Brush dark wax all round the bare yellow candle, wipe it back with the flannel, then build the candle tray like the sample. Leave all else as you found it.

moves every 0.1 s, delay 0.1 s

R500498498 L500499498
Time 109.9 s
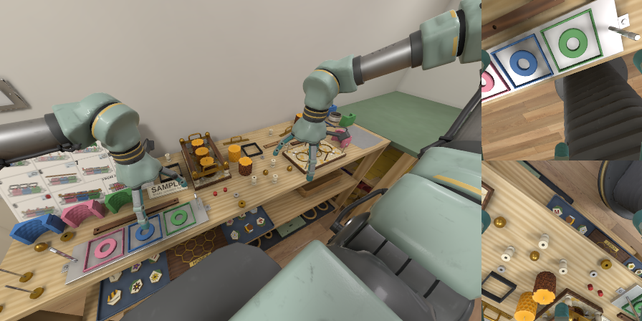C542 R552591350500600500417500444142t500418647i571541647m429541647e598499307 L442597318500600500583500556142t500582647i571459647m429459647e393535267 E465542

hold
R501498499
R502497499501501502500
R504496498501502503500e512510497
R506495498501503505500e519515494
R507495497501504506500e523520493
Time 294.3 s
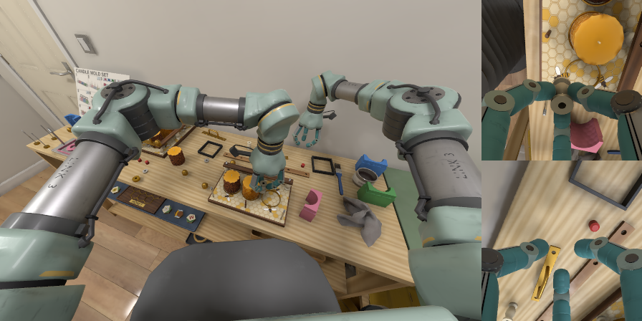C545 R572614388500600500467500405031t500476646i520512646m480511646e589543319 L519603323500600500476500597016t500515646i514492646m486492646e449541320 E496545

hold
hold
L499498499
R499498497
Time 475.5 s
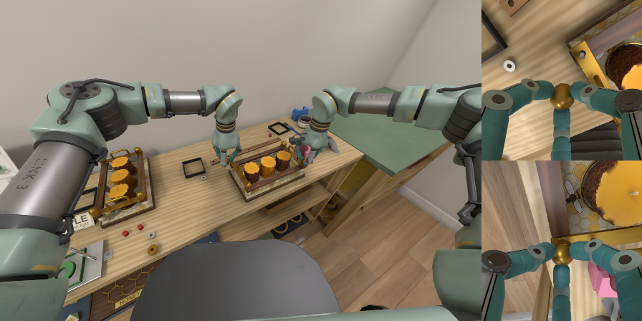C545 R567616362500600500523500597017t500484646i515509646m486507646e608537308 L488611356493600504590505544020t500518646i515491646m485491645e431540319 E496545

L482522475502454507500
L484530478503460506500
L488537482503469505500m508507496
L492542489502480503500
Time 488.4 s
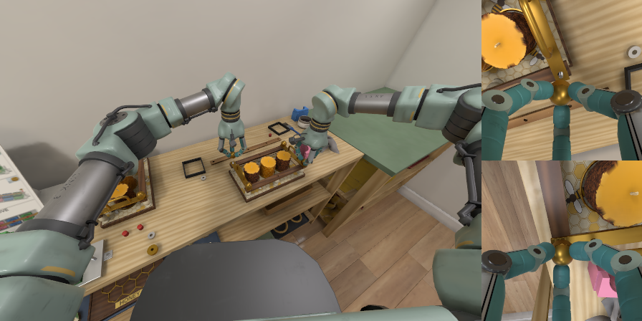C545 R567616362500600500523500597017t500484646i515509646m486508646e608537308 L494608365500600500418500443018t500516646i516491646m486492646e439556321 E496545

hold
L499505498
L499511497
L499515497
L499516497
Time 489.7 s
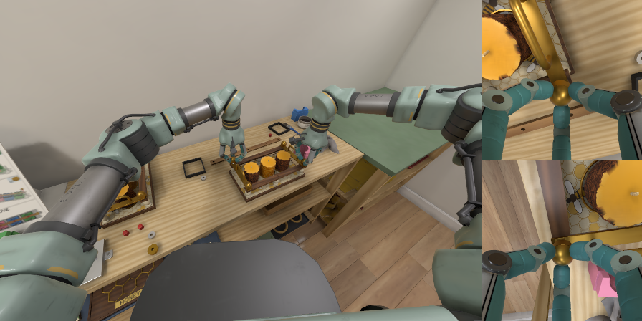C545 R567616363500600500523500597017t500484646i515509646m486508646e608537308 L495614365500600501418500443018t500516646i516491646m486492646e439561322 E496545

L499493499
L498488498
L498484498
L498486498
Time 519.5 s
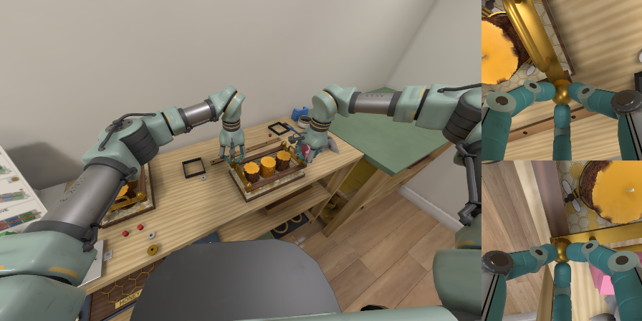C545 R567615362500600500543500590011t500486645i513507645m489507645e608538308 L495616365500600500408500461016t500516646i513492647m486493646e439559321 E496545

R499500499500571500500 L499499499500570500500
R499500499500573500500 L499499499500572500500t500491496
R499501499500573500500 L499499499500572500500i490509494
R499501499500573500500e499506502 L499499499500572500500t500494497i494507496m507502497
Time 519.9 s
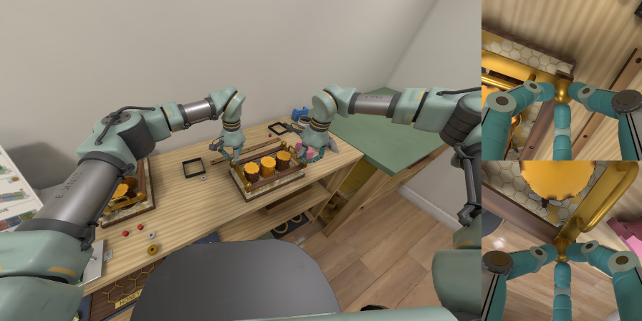C545 R567615362500600500591500540011t500486645i513507645m489507645e609539308 L495616365500600500405500531016t500516646i513492647m486493646e439556322 E496545

R500501499501573500500i495500498m502496498 L499499499500572500500
R500500499501573500500 L499499499500573500500t500495498i494506497m506502498
R500500499500573500500 L499499499500573500500
R500501499500574500500 L499499499500573500500i494506496
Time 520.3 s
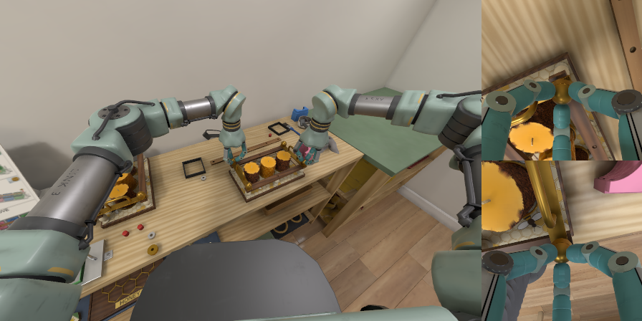C545 R567615362500600500592500460011t500486645i512507645m488507645e609541307 L495616365500600500458500591017t500517646i514492647m486492646e439552322 E496545

R500501499500574500500 L499499499500572500500e503495500
R499500499500574500500 L499499499500572500500m506503497
R499501499500573500500i497499499m504497499 L499499499500572500500
R500501499500573500500 L499499499500573500500
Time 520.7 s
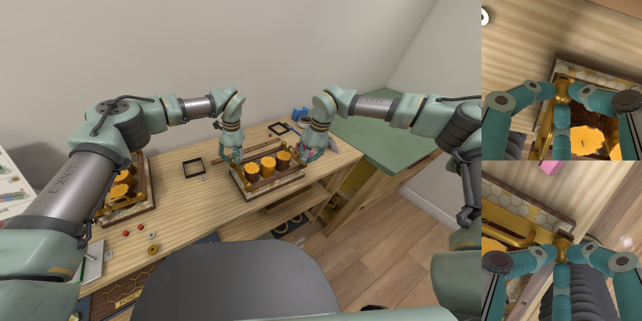C545 R567615362500600500532500405011t500486645i511507645m488507645e610543307 L495616365500600500538500592017t500517646i514492646m486492646e439549321 E496545

R500500499500573500500 L499499499500573500500
R500501499500573500500 L499500498500573500500
R500501499500573500500 L500501498499572500500
R500501499500574500500 L499501498499572500500i496503498
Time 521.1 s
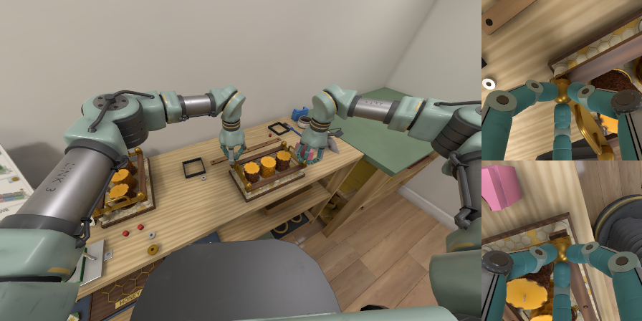C545 R567615362500600500452500412011t500486645i512507645m489507646e611546307 L495615365500600501594500534013t500515646i512494645m487493645e440546321 E496545

R500501499500574500500t500502499i497498499e498507502 L499501498499572500500
R500501499500573500500 L499501498500573500500
R500501498500573500500 L499501498500573500500
R500501498500573500500i497499499m503496498 L499501498500572500500
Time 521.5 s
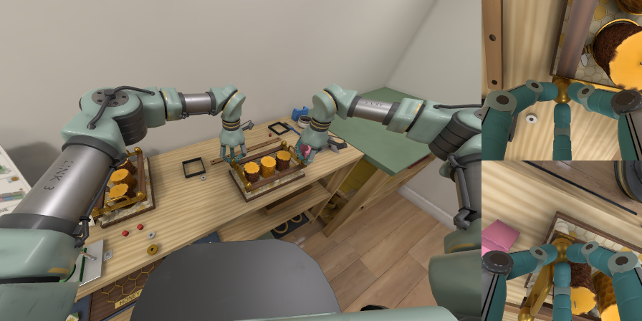C545 R567615362500600500403500476011t500486645i512507645m489507646e611548307 L495615365500600500589500454013t500515646i512494645m487493645e440544321 E496545

R500501498500573500500 L499501498500572500500
R500501498499570500500 L499501498500568500500
R500501498499563500500 L499501498500562500500
R500501498500552500500 L499501498499551500500
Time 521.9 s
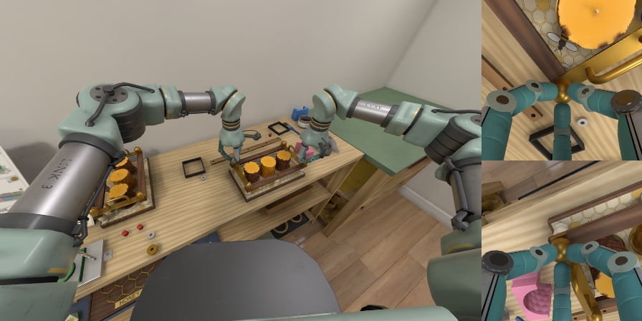C545 R567615362500600500415500553011t500486645i512507645m489507646e611551307 L495615365500600501528501404013t500515646i512494645m487493645e441542321 E496545

R500501498500539500500 L499501498499539500500
R500501498500526500500 L499501498500525500500
L499501498500513500500
Rm503495498 Li497502499m504503498
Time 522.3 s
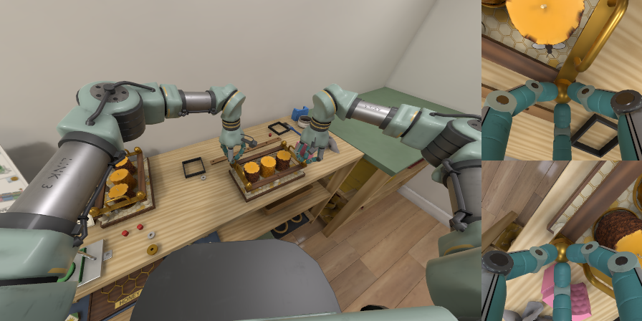C545 R567615362500600501446500584011t500486645i512507645m489507646e611554307 L495615365500600500485501401013t500515646i512494645m487493645e441541320 E496545

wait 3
Rt500501500i499500500m501498499 Lt500498499i498501499m502501499
Rt500501500i499500500m501500500 Lt500501500i499500500m501500500
Rt500498500i501501500m499501500 Lt500502500i501499500m499499500
Rt500497500i503501500m497501500 Lt500503500i503499500m498499500
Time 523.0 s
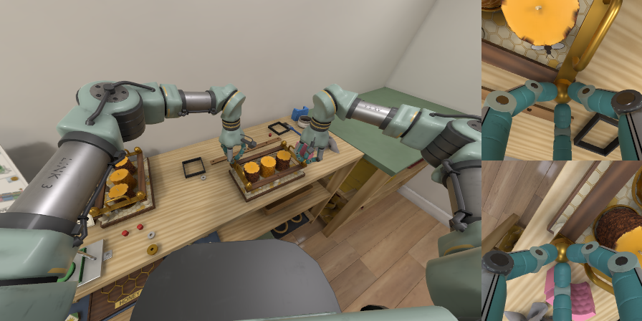C545 R567615362500600500447500585012t500486645i512508645m489508646e611554307 L495615365500600500483500401015t500516646i513493646m486493646e441541321 E496545

Rt500497500i503501500m497501500 Lm498499500
Rt500498500
Li501499500
Ri501501500m499500500 L499499498500500500500
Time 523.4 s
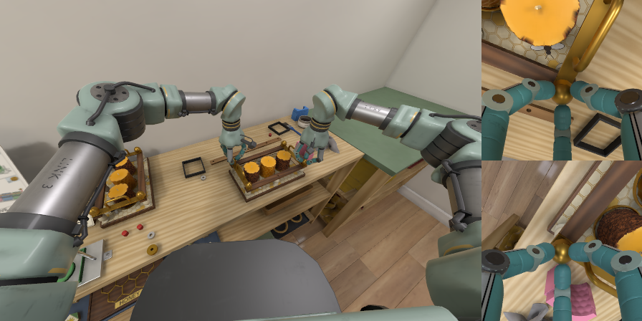C545 R567615362500600500447500585017t500483645i514509645m486509646e611554307 L495615365500600500483500401020t500519646i515492645m484492646e441541320 E496545

R499498498500496500500m499500500 L499498498500496500500
R499497499500489500500 L499497499500489500500
R499496499500477500500 L499496499500476500500
R499496499500463500500 L499496499500463500500
R499496499500449500500m499500500 L499496498500449500500e500507501
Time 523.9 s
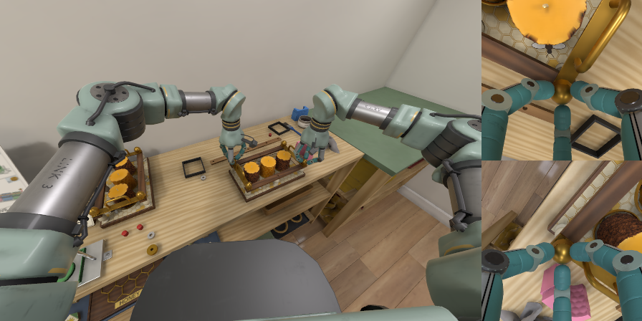C545 R567615362500600500438500579019t500483645i515509645m485509646e611553307 L495615365500600500494500400020t500519646i516492645m484492646e441541320 E496545

R499497499500438499500t500498501i501500501m498501501 L498498498501438500500t500501500i501499500m500499500
R499497499500432499500i502500501 L498499498500431500500t500501501i502499501m499499501
R499498499500428500500t500497501m498501501 L499499499500428500500
R499498498500427500500t500498501i501501501 L499499499500427500500i501499501m499499501
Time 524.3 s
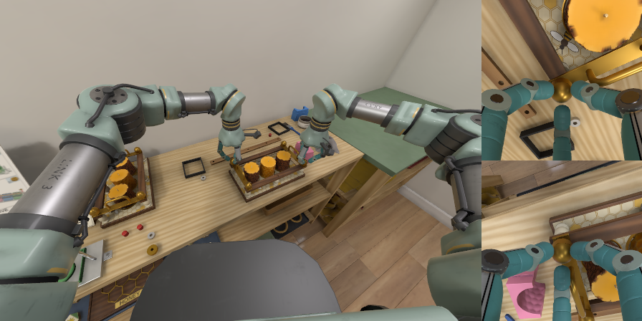C545 R567615362500600500403500526021t500482646i516509646m484510646e611550307 L494615365500600500555500417022t500519646i516491646m484491646e440543321 E496545

R499499498500426500500 L500498499500426500500t500501500
R499498498500426500500 L499499498501426500500
R499498499500426500500 L499498498501426500500
R499498499500426500500 L499499498500426500500
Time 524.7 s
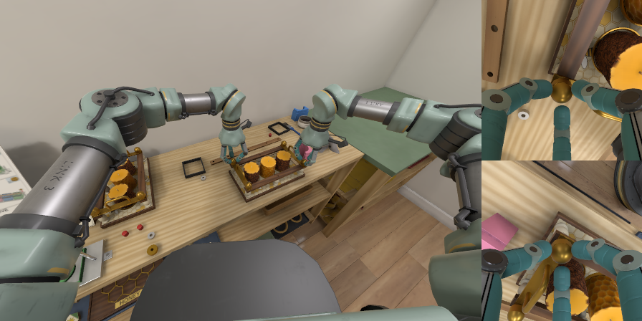C545 R567615362500600500416500445024t500480647i517510647m483510647e611547307 L495615365500600500599500486024t500520647i517490646m483490647e440544321 E496545

R499498499500426500500 L499499498500426500500
R500499499500426500500 L499499499500426500500e501513501
R499498499501426500500 L499499498500426500500
R499499498500426500500 L499499499500425500500
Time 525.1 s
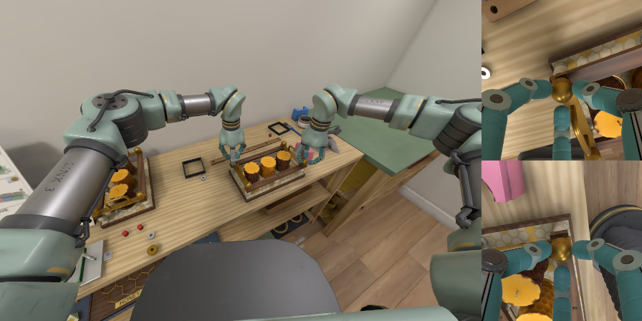C545 R567615362500600500485500401024t500480647i517510647m483510647e610545307 L495615365500600500576500565024t500521647i517490646m483490647e439546321 E496545

R499498498501425500500 L499499498500425500500
R499498499500426500500 L499499499500426500500
R499498499500426500500 L499498499501426500500
R499499499500430499500 L499499498500430500500
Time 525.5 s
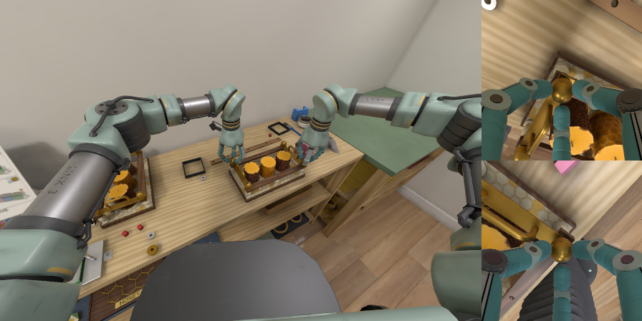C545 R567615362500600500565500424024t500480647i517510647m483510647e610542307 L495615365500600500501500600024t500521647i517490646m483490647e439550321 E496545

R499500499500436499500 L499500498500436500500
R499500499500447500500 L499501499500447500500
R500500498500460500500 L499501499500460500500
R500500498500474500500 L499500499500474500500
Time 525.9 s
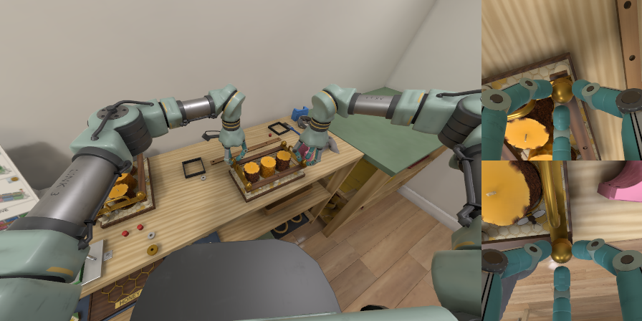C545 R567615362500600500599500488024t500480647i517510647m483510647e609540307 L495615365500600500433500574024t500521647i517490646m483490647e439552321 E496545

R499499498500486500500 L499499498500486500500
R499499499
hold
hold
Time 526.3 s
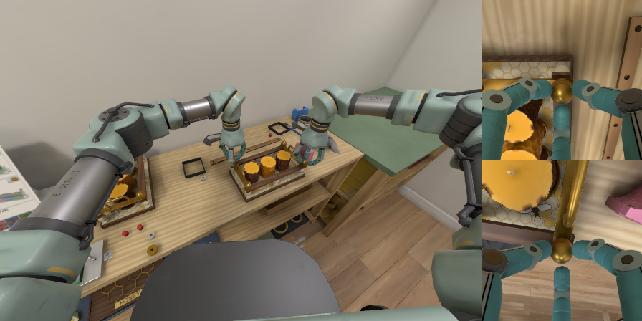C545 R567615362500600500599500511024t500480647i517510647m483510647e609540307 L495615365500600500418500557024t500521647i517490646m483490647e438554321 E496545

hold
Rt500504500i496497500m504498500 Lt500496500i497502500m504502500
Rt500505500m504497500 Lt500495500i496502500m504503500
Rt500505500i496497500m505497500 Lt500495500i496502500m505503500
Rt500499500i499500500m505497500 Lt500499500i498501500m500500499
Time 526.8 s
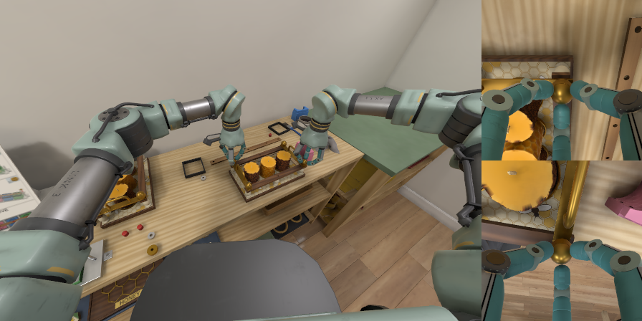C545 R567615362500600500599500511018t500482647i515509647m486509647e609540307 L495615365500600500418500557019t500517647i515491647m485491647e438553321 E496545

Rt500504498i495497498m504497498 Lt500495498i494503497m507504496
Rt500507497i492495496m507496496 Lt500490495i488507493m514508492
R499499499501501500500 L499499499500501500500t500491496i489506494m512507494
R499499499501508500500 L499499498500508500500t500495497i495503497m506504497
R499499499500517500500 L499501498500517500500t500498499
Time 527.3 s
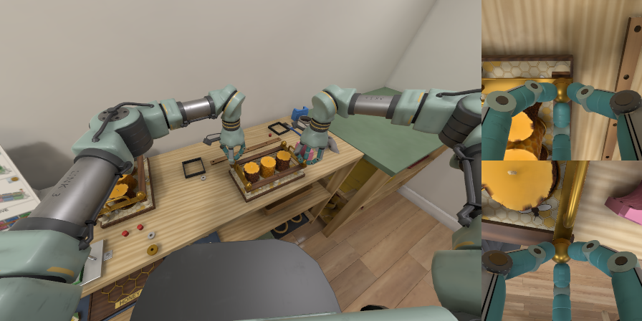C545 R567615362500600500599500511015t500484646i513508647m487507647e609540307 L495615365500600500418500557011t500514646i512493645m488493645e439553321 E496545

R499500499500531500500 L499501499500531500500
R499500499500544500500t500504498e498503502 L499501499500544500500m505501498
R499500498500557500500m504496497 L499501499500557500500i497503499
R499500499500566500500 L499501499500566500500
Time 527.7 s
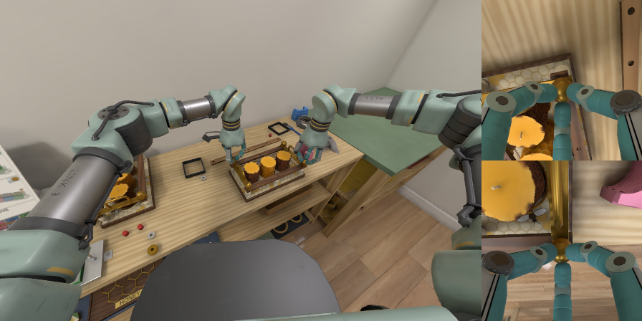C545 R567615362500600500598500482011t500486646i512506646m489508646e609541308 L495615365500600500437500578012t500514646i512493645m488494645e439552322 E496545

R499500499500571500500i495499498 L499501499500572500500
R499500499500574500500m503495498 L499501499500574500500
R499500499500575500500 L499501499500575500500
R500500499500575500500 L499501499500575500500
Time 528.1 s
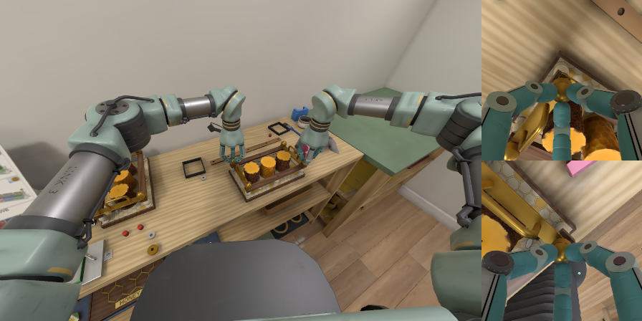C545 R567615362500600500559500419011t500486645i512506646m489508646e610542308 L495615365500600500510500600012t500514645i512493645m488493645e439549321 E496545

R499501499500575500500 L499501499500575500500e503499500
R499501499500575500500 L499501499500575500500i497504498
R499501499500575500500 L499501499500575500500t500497499
R500501499500575500500 L499501499500575500500
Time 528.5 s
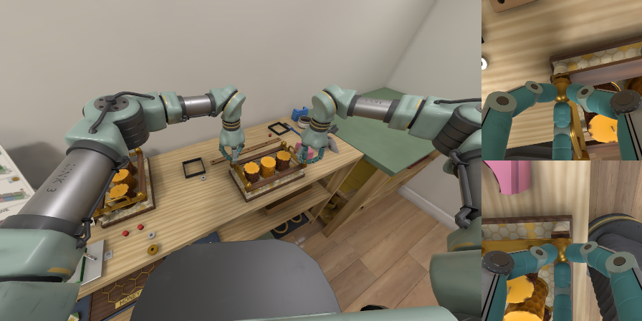C545 R567615362500600500478500402011t500486645i511506646m489507646e610545308 L495615365500600500581500559012t500514645i512493645m488493645e440547321 E496545

R500501499500575500500 L499501499500575500500
R500501499500575500500 L499501499500575500500
R500501499500575500500 L499501498500575500500
R500501499500575500500e499508501 L499501498500575500500
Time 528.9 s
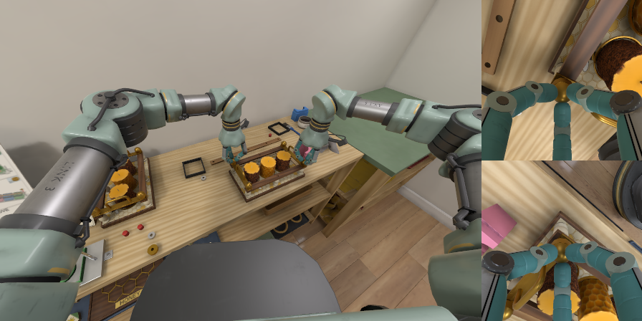C545 R567615362500600500408500462011t500486645i511506646m489507646e611549308 L495615365500600501595500468011t500514646i511493645m488494645e440544321 E496545

R500501499500575500500t500502499m504494497 L499501498500575500500
R500501499500574500500i494500497 L500502498499574500500i498505498m504500499
R500501499500569500500 L500502498499569500500
R500501499500561500500 L500502498500561500500
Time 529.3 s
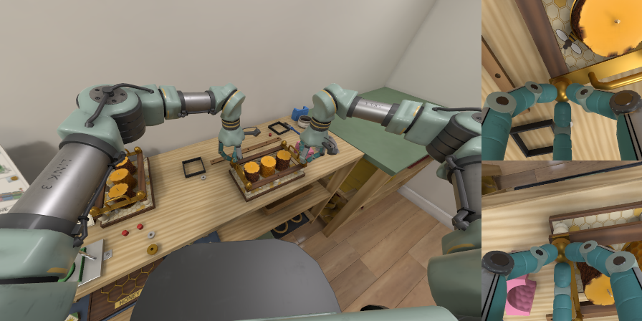C545 R567614362500600500410500543010t500487645i512506645m489507645e611551307 L495614365500600500540500408011t500513645i511492645m488494645e441542321 E496545

R500501498500547500500 L499502498500547500500
R500501498500534500500 L499502498500534500500m506499498
R500501498500520500500t500502499i495498498m504497498 L499502499500520500500
hold
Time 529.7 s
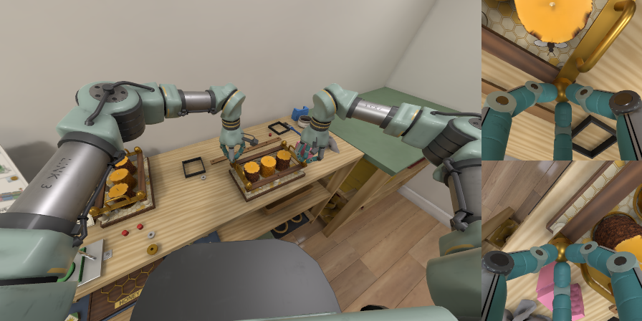C545 R567614362500600501440499580010t500487645i511506645m489507645e611553307 L495614365500600501492501400011t500513645i512493645m488495646e441541321 E496545

hold
L499502498500502500500
hold
Li498506498m506498498
